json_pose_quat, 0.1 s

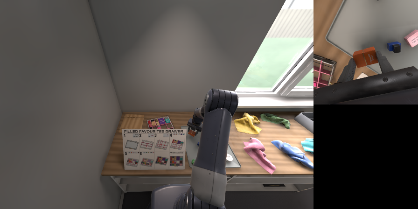R 540 -149 97, 3 1 -100, -60 -80 -2, 52. Base. Camera 27 151 825, 77 -1 -64, -1 -100 0
{"arm": {"position": [0.540, -0.149, 0.097], "rotation": [0.008, -0.949, 0.315, -0.014], "gripper": 0.052}, "base": [0.000, 0.000, 0.000]}

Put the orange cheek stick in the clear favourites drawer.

{"arm": {"position": [0.566, -0.100, 0.095], "rotation": [0.014, -0.924, 0.381, -0.021], "gripper": 0.042}}
